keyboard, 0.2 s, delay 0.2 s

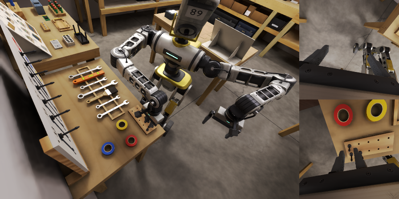R 96 647 332, -5 100 -4, -64 0 77, 26. L 413 549 280, 0 100 0, -82 0 58, 110. Base. Camera 760, 12 79 60, 99 -16 0

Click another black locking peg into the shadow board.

-
